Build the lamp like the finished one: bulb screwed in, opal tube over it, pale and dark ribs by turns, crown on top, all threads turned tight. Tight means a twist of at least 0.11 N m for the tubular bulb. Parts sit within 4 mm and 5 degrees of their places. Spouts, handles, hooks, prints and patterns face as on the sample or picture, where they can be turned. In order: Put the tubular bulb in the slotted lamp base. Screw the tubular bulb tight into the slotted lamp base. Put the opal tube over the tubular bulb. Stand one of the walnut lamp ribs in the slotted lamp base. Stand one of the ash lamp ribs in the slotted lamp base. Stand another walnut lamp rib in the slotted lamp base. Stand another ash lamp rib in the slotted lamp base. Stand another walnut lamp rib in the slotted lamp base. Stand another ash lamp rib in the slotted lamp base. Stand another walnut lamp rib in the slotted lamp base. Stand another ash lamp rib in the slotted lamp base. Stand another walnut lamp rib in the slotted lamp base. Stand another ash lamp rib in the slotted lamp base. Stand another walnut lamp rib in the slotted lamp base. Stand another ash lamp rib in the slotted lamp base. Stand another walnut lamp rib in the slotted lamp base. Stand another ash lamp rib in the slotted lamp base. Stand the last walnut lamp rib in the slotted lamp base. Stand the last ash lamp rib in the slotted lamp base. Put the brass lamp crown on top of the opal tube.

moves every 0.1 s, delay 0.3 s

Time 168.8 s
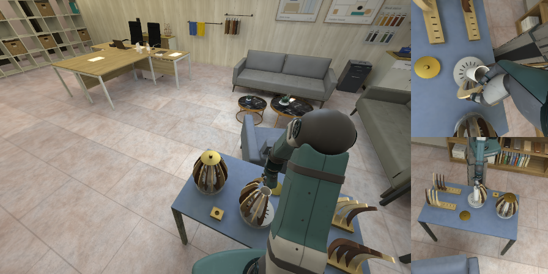C542 R579682370488580559516560422004t515532624i515561625m505540564e560552311

R500503499
R500503499
R500502499
R500502499
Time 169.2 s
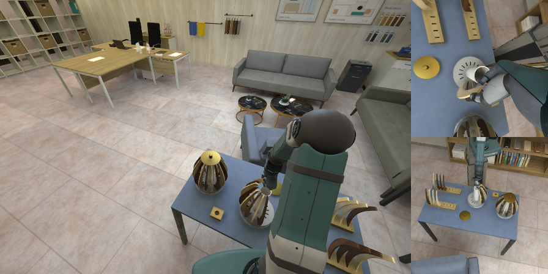C542 R579684370488580559516560422004t515532624i515561625m505540564e560553311

R500502499
R500502499
R500502499
R500502500
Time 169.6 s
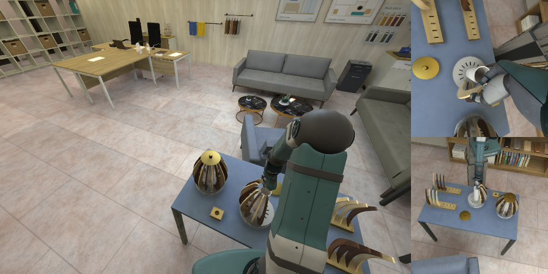C542 R579685369489580559515560422004t515532624i515561625m505540564e560553312

R500502501
R499503503
R499503504
R499503505
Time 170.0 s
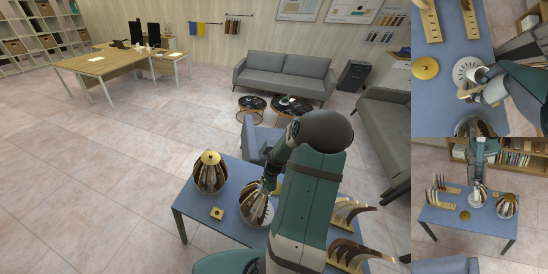C542 R579686369489580559515560422004t515532624i515561625m505540564e560554312

R499503505
R499504505
R500504504
R500505503500499500500
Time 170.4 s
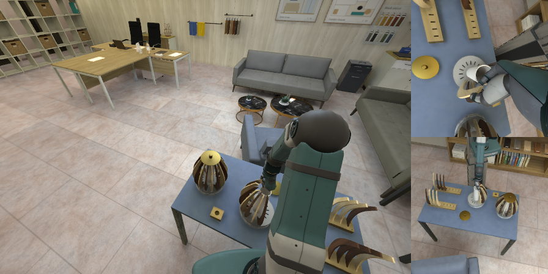C542 R578687370489580559515560422004t515532624i515561625m505540564e561555314

hold
hold
R500500500
hold
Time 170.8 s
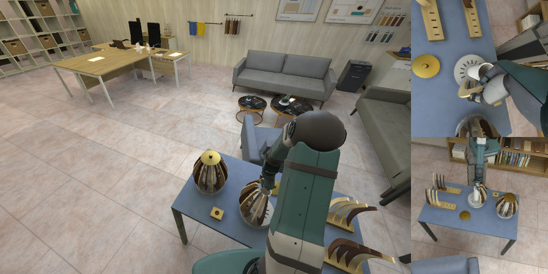C542 R578689372488580559516560422004t515531624i515561625m505540564e561557316

Rt501511497i502489497
Rt500505499i501495499
R500499501t500499500i500501500
R500497500t500497500i499503500
R500495499t500496500i499504500
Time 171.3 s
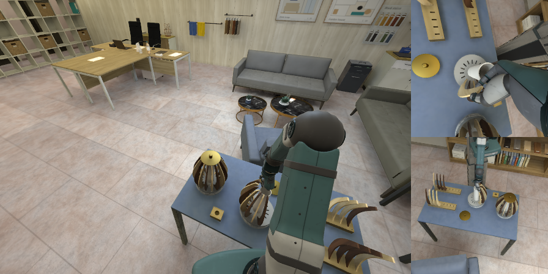C542 R578689372488580559516560422004t515531624i516561625m505540564e561557316

R501493497t500495500i500506500m501500502
R502492495t500497500m501502505
R504487487500502500500t500498500m501503508
R507482477500503500500m500502507
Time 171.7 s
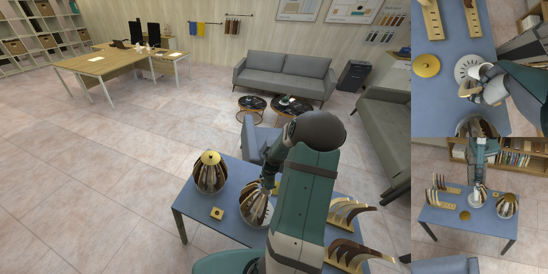C542 R578688372488580559516560422009t515528624i515564626m505540564e561556315

R512484467500504500500m500500502
R515491460500505500500m500501503
R520496452500507500500m500501502
R525499446500509500500
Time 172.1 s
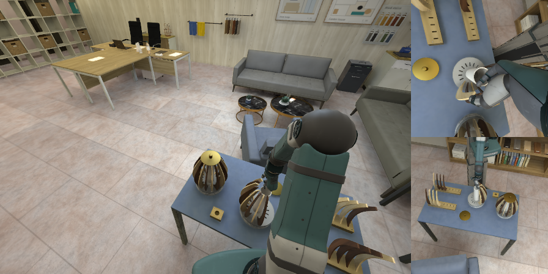C542 R580683367489580559514560422015t515525624i515569626m506542571e560551309

R529500442499511500500m500501501
R532500442499513501500m500501501
R536500445500515500500
R539501448500516500500
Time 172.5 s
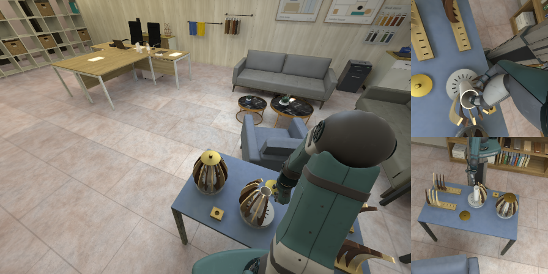C542 R588680347495579561507561421016t515525624i515569626m506543573e563546298

R543500452500516500500
R547500456500517500500
R552501460500516500500
R556502464500514500500
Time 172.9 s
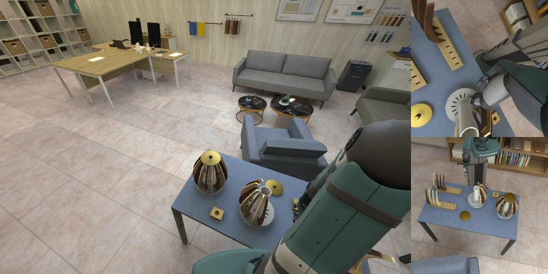C542 R603680324508580560491560421016t515525624i515569626m506544574e569543287

R560505469500512500500
R562510475500509500500
R559517483500506500500
R554523491500504500500
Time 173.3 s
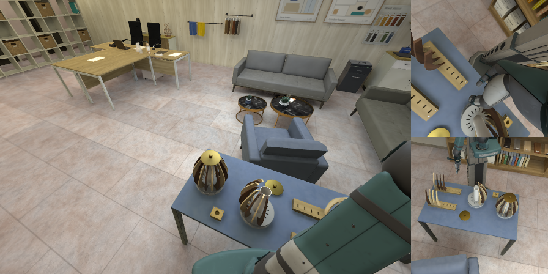C542 R625680307520580557473560425016t515525624i515569626m506544574e579545280

R544526497
R534525500
R522519502
R511512503
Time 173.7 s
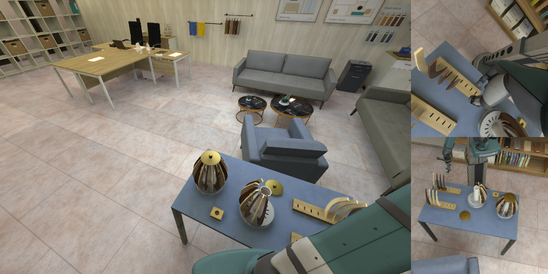C542 R649687299525580554466560428016t515525624i515569626m506544574e595554278

R504506503
R501502501500499499500
hold
R500500500500500500500
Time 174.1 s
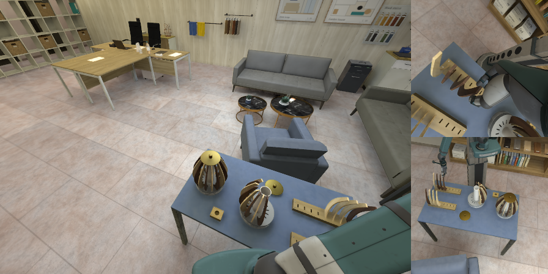C542 R659695299525580554465560428016t515525624i515569626m506544574e604563279

hold
Rt500501501i499497500
Rt501504501i500494500
Rt500504500i500494500
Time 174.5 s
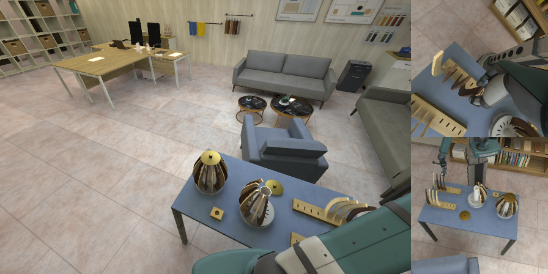C542 R659695299525580555466560428016t515525624i515569626m506544574e604563280

Rt500506500i500493500
Rt500506500i501494500
Ri501493500
Rt501504498i501495498
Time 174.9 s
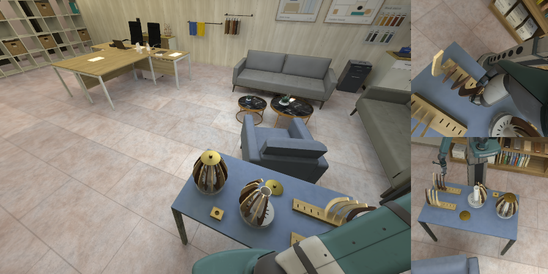C542 R659695299525580555466560428011t515528625i515565626m506544574e604563280

Rt501509496i501490496m500500497
Rt501514495i502487495
R500498500m500500497
R500496500m500500497
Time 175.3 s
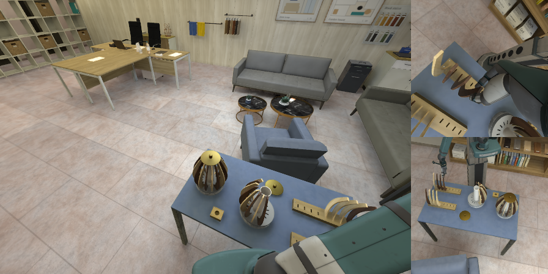C542 R659695299525580555466560428008t515530625i516561627m506544574e604563280

R500492500m500500497
R500488500m500500497
R500485500
R499483500m500500497
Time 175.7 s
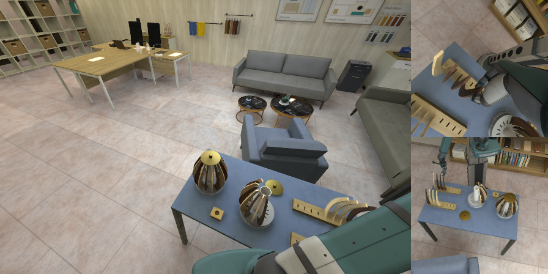C542 R659695299525580554466560428007t515530624i516560625m506544571e604563279

R498478502
R495473506
R488474512500499500500t502513497m500500497
R481479519
